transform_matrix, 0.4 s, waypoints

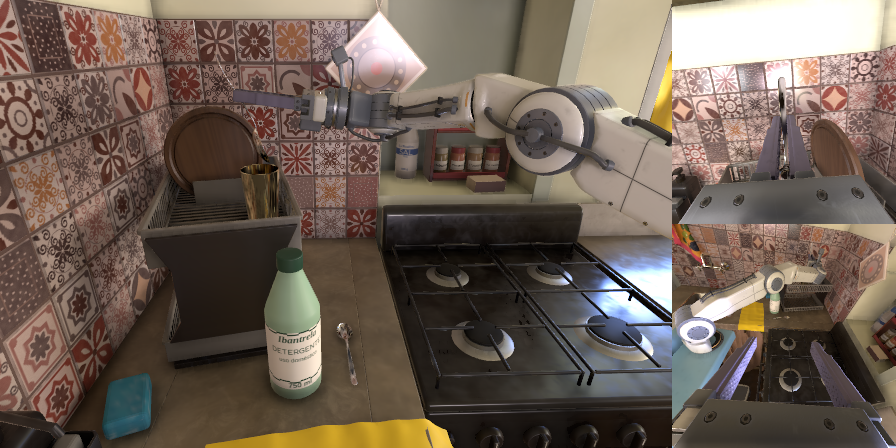R 604 9 459, -5 89 -46, 100 7 3, 80. L 694 818 400, -17 98 13, 98 17 1, 8. Camera 41 584 473, 91 11 -41, 12 -99 0
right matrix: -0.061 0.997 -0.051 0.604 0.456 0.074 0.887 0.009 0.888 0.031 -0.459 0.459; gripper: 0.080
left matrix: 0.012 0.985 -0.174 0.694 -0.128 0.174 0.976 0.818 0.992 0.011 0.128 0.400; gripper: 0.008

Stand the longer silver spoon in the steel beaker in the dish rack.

right matrix: -0.062 0.997 -0.051 0.604 0.456 0.074 0.887 0.009 0.888 0.031 -0.459 0.459
left matrix: 0.021 0.984 -0.178 0.692 -0.127 0.180 0.976 0.818 0.992 0.002 0.129 0.337; gripper: 0.000
